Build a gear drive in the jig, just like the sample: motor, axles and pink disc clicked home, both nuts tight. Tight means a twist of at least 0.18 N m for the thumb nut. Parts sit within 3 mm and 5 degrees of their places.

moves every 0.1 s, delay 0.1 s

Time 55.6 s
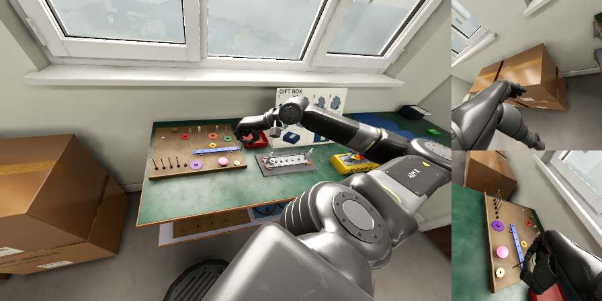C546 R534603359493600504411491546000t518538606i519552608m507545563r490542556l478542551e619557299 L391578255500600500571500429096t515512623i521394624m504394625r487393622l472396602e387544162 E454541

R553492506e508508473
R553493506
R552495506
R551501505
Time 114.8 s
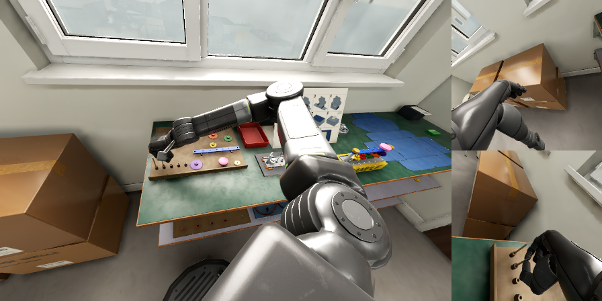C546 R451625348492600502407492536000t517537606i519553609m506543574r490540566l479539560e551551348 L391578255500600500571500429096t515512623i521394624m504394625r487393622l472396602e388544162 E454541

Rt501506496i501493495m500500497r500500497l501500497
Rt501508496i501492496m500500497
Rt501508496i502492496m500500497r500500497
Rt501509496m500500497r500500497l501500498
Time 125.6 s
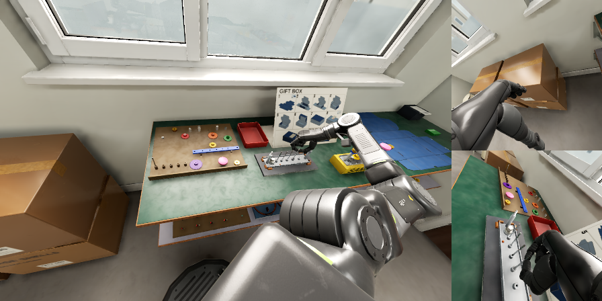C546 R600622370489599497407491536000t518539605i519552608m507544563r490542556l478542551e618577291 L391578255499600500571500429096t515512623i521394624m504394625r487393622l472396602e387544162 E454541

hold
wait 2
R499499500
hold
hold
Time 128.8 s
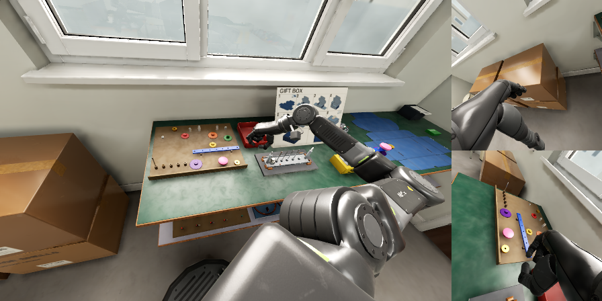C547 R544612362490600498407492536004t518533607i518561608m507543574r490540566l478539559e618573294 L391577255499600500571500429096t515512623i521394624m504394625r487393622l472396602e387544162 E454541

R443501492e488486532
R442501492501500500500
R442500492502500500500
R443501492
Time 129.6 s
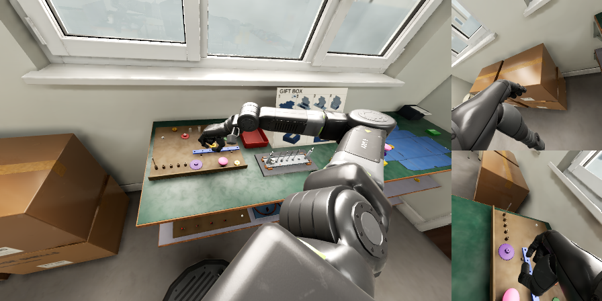C547 R496613355492600500407492536004t518533607i518561608m507543574r490540566l478539559e600555326 L391578255499600500571500429096t515512623i521394624m504394625r487393622l472396602e387544162 E454541

R443501492e446486533
R442501492501500500500e442487530
R443499492e441489524
R444501492e441492519
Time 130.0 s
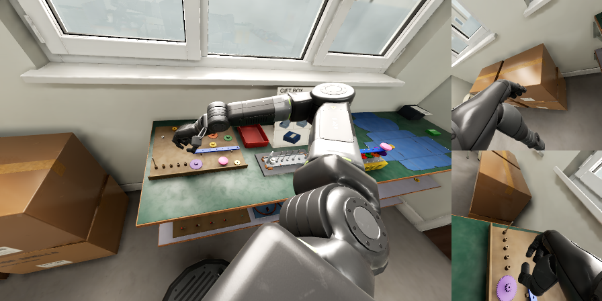C547 R475613352492600501407492535004t518533607i518561608m507543574r490540566l478539559e577546341 L391577255499600500571500429096t515512623i521394624m504394625r487393622l472396602e388544161 E454541

R445501492
R448505493502500500500
R458508494
R472512496
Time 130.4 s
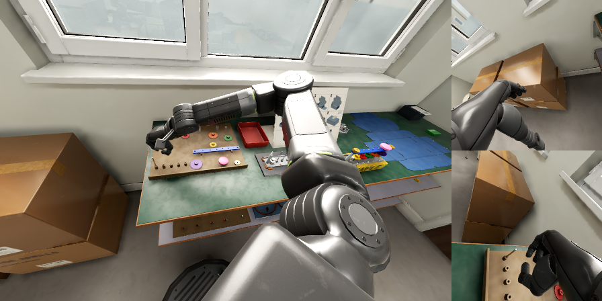C547 R449616349493600502407492535004t518533607i518561608m507543574r490540566l478539559e553545347 L391577255500600500571500429096t515512623i521394624m504394625r487393622l472396602e388544162 E454541

R486509498
hold
hold
R501499500
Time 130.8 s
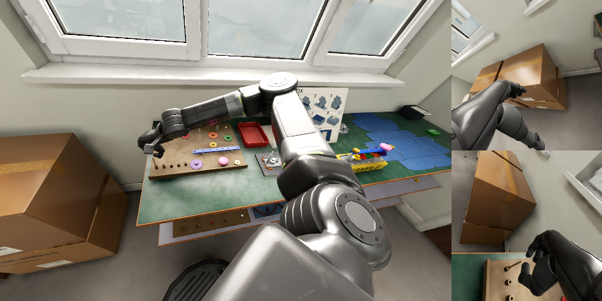C547 R444619348492600503407492535004t518533607i518561608m507543574r490540566l478539559e544547348 L392577254500600500571500429096t515512623i521394624m504394625r487393622l472396602e388544161 E454541

hold
R500504498
R500510495500501500500
R501512495
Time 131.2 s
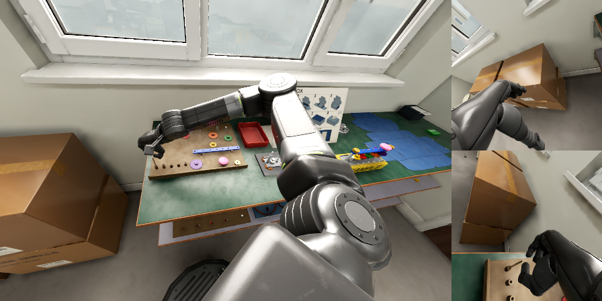C547 R444620348492600503407492535004t518533607i518561608m507543574r490540566l478539559e544547348 L391577254500600500571500429096t515512623i521394624m504394625r487393622l472396602e388544161 E454541

R501511497
R501507499
hold
hold
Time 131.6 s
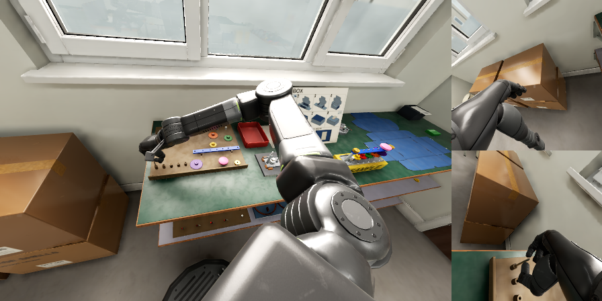C547 R444625346492600503407492536004t518533607i518561608m507543574r490540566l478539559e543550348 L392577254500600500571500429096t515512623i521394624m504394625r487393622l472396602e388544161 E454541

hold
hold
hold
R502499500
R503499500
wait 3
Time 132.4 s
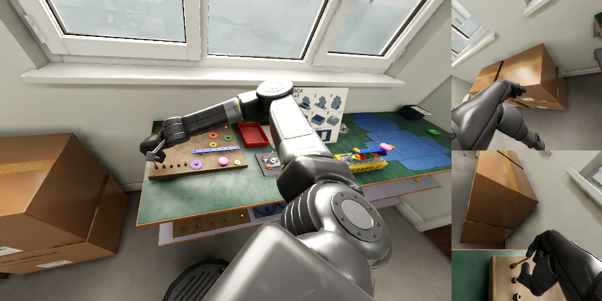C547 R444625347492600503407492536004t518533607i518561608m507543574r490540566l478539559e544551348 L392577254500600500571500429096t515512623i521394624m504394625r487393622l472396602e388544161 E454541

R500499499t500504500i501495500
R500499498t500505500
Ri501495500
Ri500495500
Ri500495500
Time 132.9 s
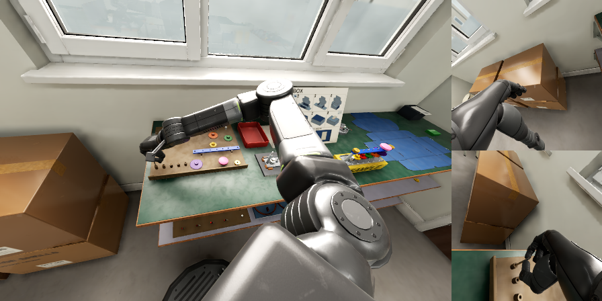C547 R444625346492600503407492536000t518538607i519556608m507543574r490540566l478539559e544551348 L392577254500600500571500429096t515512623i521394624m504394625r487393622l472396602e388544161 E454541

Rt500497499i500499499
Rt500503496i501495496m500500498r500500499
Rt501510493i502491493m500500497r500500497l501500497
Rt502514492i503488492m500500497
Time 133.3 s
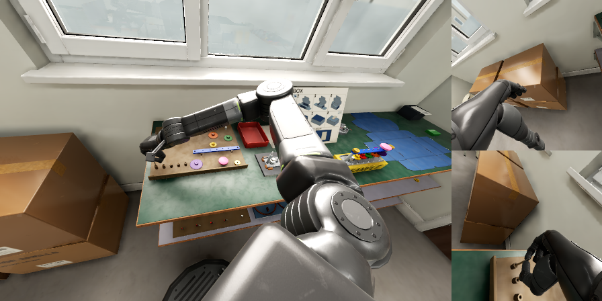C547 R444625346492600503407492536000t518537605i519552607m507543573r490540565l478539559e544551348 L392577254500600500571500429096t515512623i521394624m504394625r487393622l472396602e388544161 E454541

Rm500500497r500500497
Rt502514493i502488493m500500497r500500497l501501498
Rm500500497l501501498
R501498500i503487492m500500497r500500497l500500498
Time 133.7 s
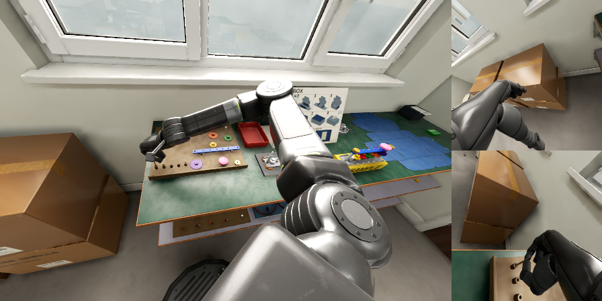C547 R444625346492600503407492536000t518538605i519552607m507543570r490540562l479539556e544551348 L392577254500600500571500429096t515512623i521394624m504394625r487393622l472396602e388544161 E454541

R501495500t502514492m500500497r500500497l500500498
R501490500
R500484499m500500497r499501498l500501498e500489499
R503479500e504486499
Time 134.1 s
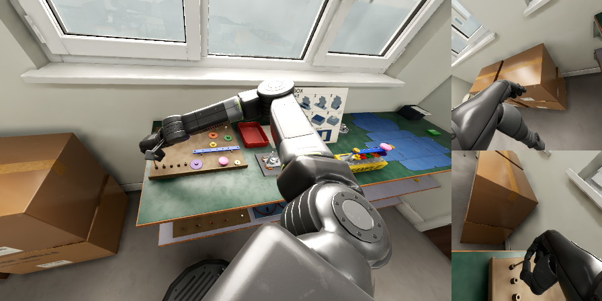C547 R444623346492600503407492536000t518539606i519552608m507543566r491540559l479540553e544550348 L392577254500600500571500429096t515512623i521394624m504394625r487393622l472396602e388544161 E454541

R516473502e518484498
R533473505m500501498r500501499l500501499
R545477507
R552487507
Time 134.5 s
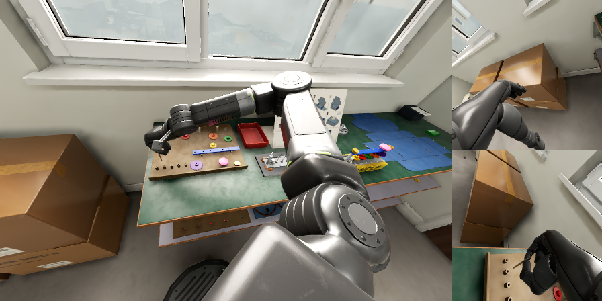C546 R450614348492600503407491536000t518539606i519552608m507543564r490541557l479541552e552545348 L391578255500600500571500429096t515512623i521394624m504394625r487393622l472396602e388544162 E454541

R554492507m500501499r500501499
R556494508
R555494508
R555494508
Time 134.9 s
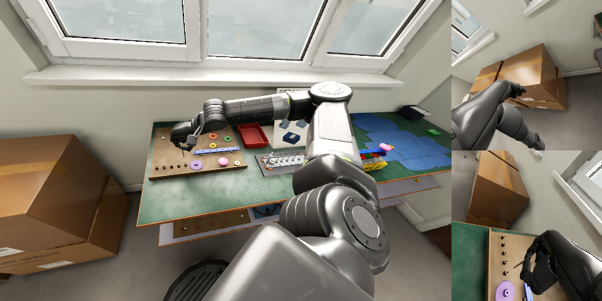C546 R475610351492600503407491536000t518539606i519552608m507545562r490542556l478541551e576546342 L391578255500600500571500429096t515512623i521394624m504394625r487393622l472396602e388544162 E454541

R555493508
R555494507
R554494507e543524460
R555494508e538528458
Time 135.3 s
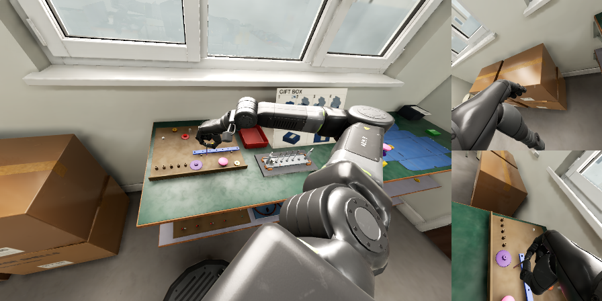C546 R495607354492600503407491536000t518539606i519552608m507545562r490542556l478541551e598553328 L391578255500600500571500429096t515512623i521394624m504394625r487393622l472396602e387544162 E454541

R555494508e533526458
R554493508e527522459
R555494508
R554493509
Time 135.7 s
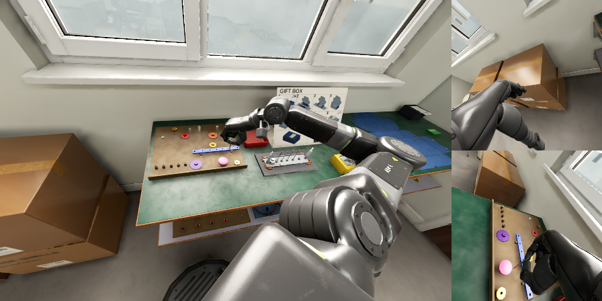C547 R521604358491600503407491536000t517539606i519552608m507545562r490542556l478541551e612564310 L391577255500600500571500429096t515512623i521394624m504394625r487393622l472396602e387544162 E454541

R554494509
R554494509e510514471
R555493509e507514475
R555493509e505510480
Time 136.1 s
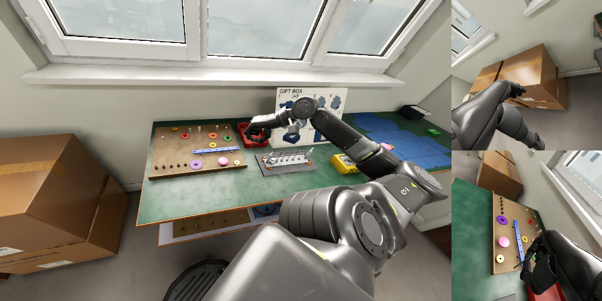C546 R541602361492600503407491536000t517539606i519552608m507545562r490542556l478541551e618570296 L391578255500600500571500429096t515512623i521394624m504394625r487393622l472396602e387544162 E454541

R555494509e504506484
R554494509e503504487
R553494508e502501492
R554493509e501500496
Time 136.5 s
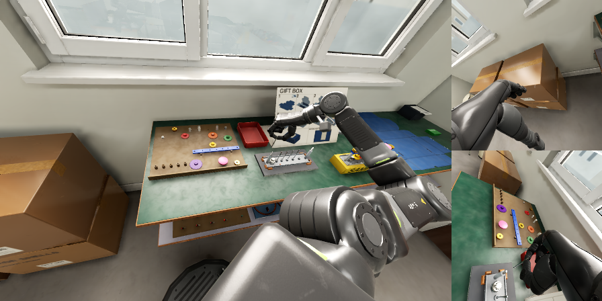C547 R568600365491600503407491536000t517539606i519552608m507545562r490542556l478541551e620574288 L391577255499600500571500429096t515512623i521394624m504394625r487393622l472396602e387544162 E454541

R553494509
R553494509
R553498508
R551504508
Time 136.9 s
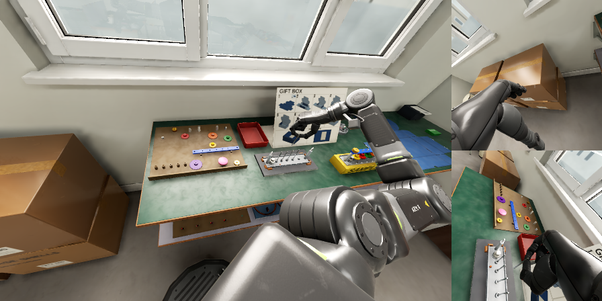C546 R591598368491600503407491536000t517539606i519552608m507545562r490542556l478541551e620573288 L391578255499600500571500429096t515512623i521394624m504394625r487393622l472396602e387544162 E454541

R544518507
R534531506
R519536504
R508531502
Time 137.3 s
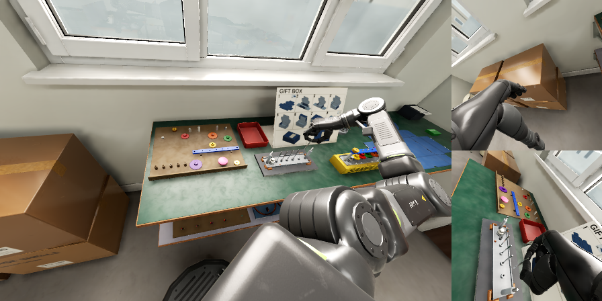C546 R607605370491600503407491536000t517539606i519552608m507545562r490542556l478541551e619572290 L391578255499600500571500429096t515512623i521394624m504394625r487393622l472396602e387544162 E454541

R501520500
R499509499
R499502500
hold
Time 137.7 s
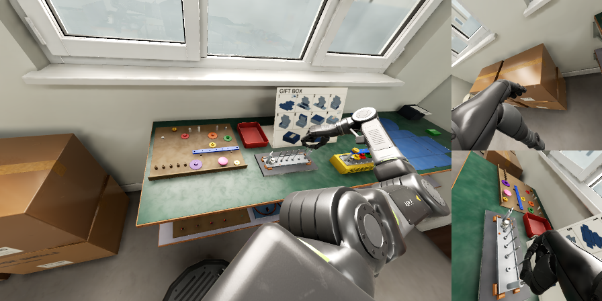C546 R609615371492600503407491536000t517539606i519552608m507545562r490542556l478541551e619574290 L391578255499600500571500429096t515512623i521394624m504394625r487393622l472396602e387544162 E454541

R499499500
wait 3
R498499500
R497499500
hold
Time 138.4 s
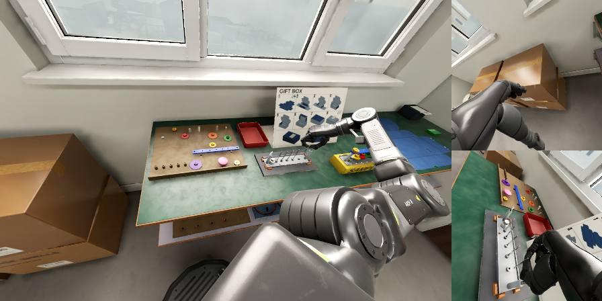C546 R609615371492600503407492536000t517539606i519552608m507545562r490542556l478541551e619574290 L391578255499600500571500429096t515512623i521394624m504394625r487393622l472396602e387544162 E454541

R499498499
hold
hold
R499500500
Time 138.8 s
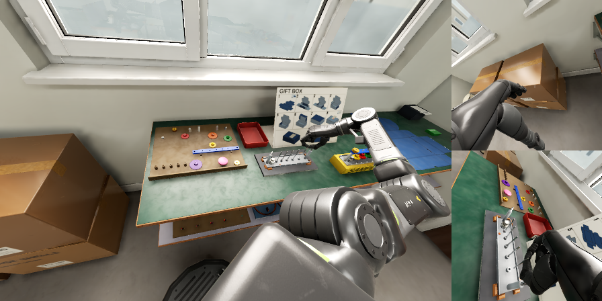C546 R609615371492600503407492536000t517539606i519552608m507545562r490542556l478541551e619574290 L391578255499600500571500429096t515512623i521394624m504394625r487393622l472396602e387544162 E454541

R499502501498500501500
R499503501497500501500
R499503501497500501500
R499502501497500501500
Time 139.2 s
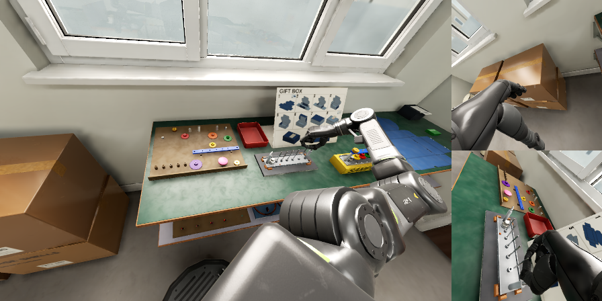C547 R609616371491600500407491536000t517539606i519552608m507545562r490542556l478541551e618574291 L391578255499600500571500429096t515512623i521394624m504394625r487393622l472396602e387544162 E454541

R499503501497499501500
R499503501497499501500
R499503501497500501500
R499503501497500501500
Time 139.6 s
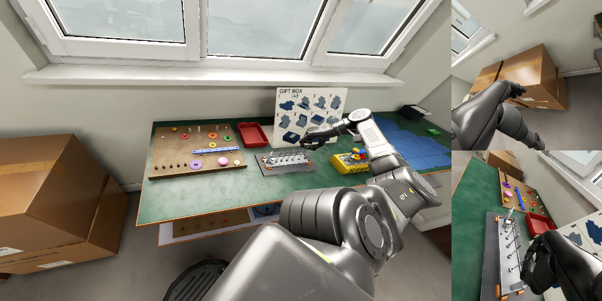C547 R609618371489599496407491536000t517539606i519552608m507545562r490542556l478541551e618573294 L391578255499600500571500429096t515512623i521394624m504394625r487393622l472396602e387544162 E454541

R499503500
R499503500
R499503499
R499502500
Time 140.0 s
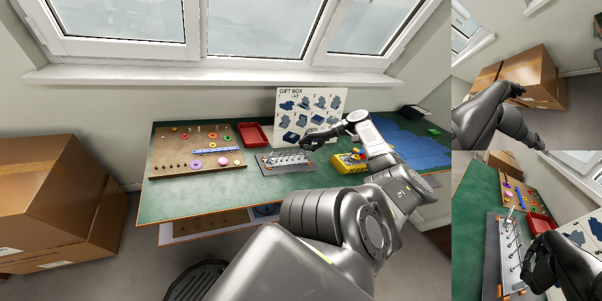C547 R609620371488599493407491536000t517539606i519552608m507545562r490542556l478541551e617573296 L391578255499600500571500429096t515512623i521394624m504394625r487393622l472396602e387544162 E454541

hold
hold
Rt503513492i503486490r500501499
hold
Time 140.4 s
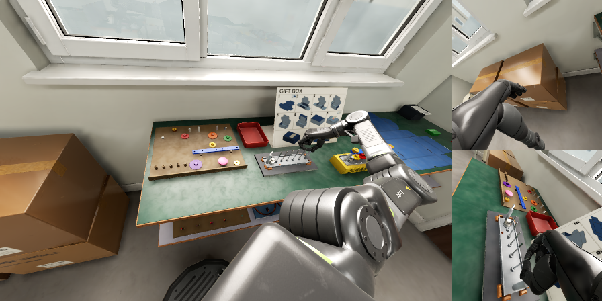C546 R609621371488599494407491536000t517539606i519552608m507545562r490542556l478541551e617574296 L391578255499600500571500429096t515512623i521394624m504394625r487393622l472396602e387544162 E454541

hold
R500500500
R500501500
R499503500
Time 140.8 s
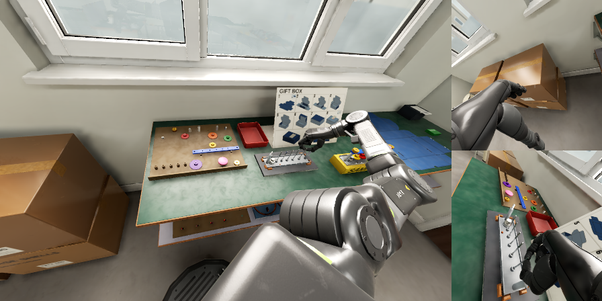C546 R609621371488599494407491536000t518538606i519552608m507545562r490543556l478541551e617574296 L391578255499600500571500429096t515512623i521394624m504394625r487393622l472396602e387544162 E454541

R499505499
R499507499
R500507499
R500506500
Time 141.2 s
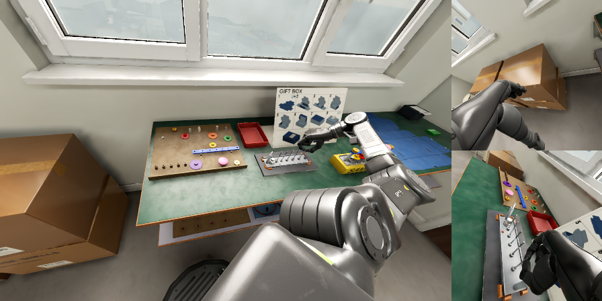C546 R609622372488599494407491536000t518538605i519552607m507545562r490543556l478541551e617574297 L391578255499600500571500429096t515512623i521394624m504394625r487393622l472396602e387544162 E454541

R500506500
hold
hold
R499499500
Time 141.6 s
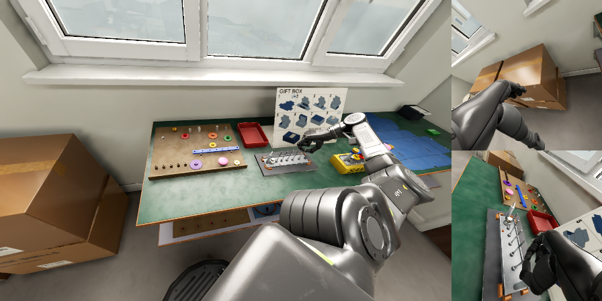C546 R609623372488599494407491536000t518538605i519552607m507545562r490543556l478541551e617574297 L391578255500600500571500429096t515512623i521394624m504394625r487393622l472396602e387544162 E454541

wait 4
Rt501507497i501493496
Rt500501500i500499500
Rt500499500i500501500
Rt500498500i500502500
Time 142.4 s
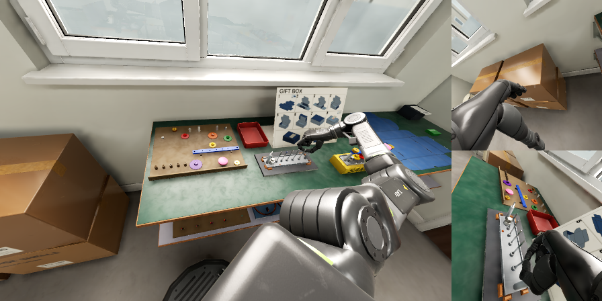C546 R609623372488599494407491536000t518538606i519552608m507545562r490543556l478541551e617574297 L391578255499600500571500429096t515512623i521394624m504394625r487393622l472396602e387544162 E454541

Rt500497500i500503500
Rt500497500i500503500
R499499500t500492500i499510500m500499504r500498504l500499502
Rt500494501m500498507l500498505
Rt500497501m500498508r500498507l500499504
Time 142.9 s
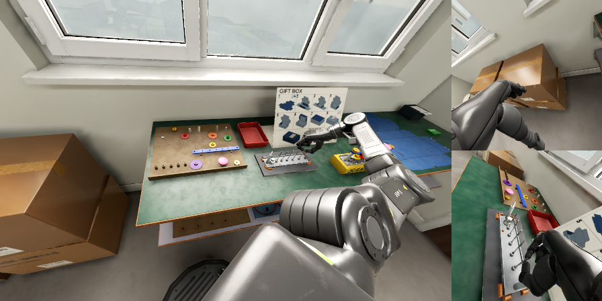C547 R609623372488599494407491536001t518535606i519556608m507545562r490543556l478541551e616574297 L391578255499600500571500429096t515512623i521394624m504394625r487393622l472396602e387544162 E454541

Rm499499507
R499495499m499501505r500499504l500500502
R500489499r500500502
R493480499500501500500m500501502r500500502
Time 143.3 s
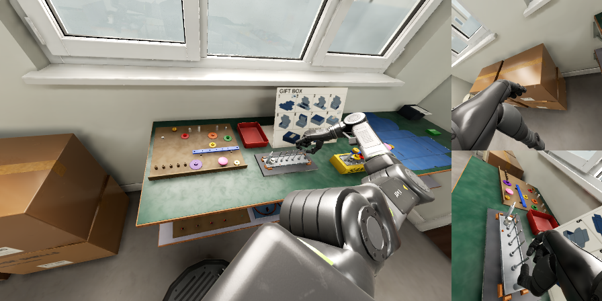C547 R609623372488599494407491536008t518530607i518564608m506543572r490540563l478540556e617574297 L391578255499600500571500429096t515512623i521394624m504394625r487393622l472396602e387544162 E454541

R481472501m500500501r500500502l501500502
R467474504500502500500
R454485506500503500500
R446496507500503500500l500500501
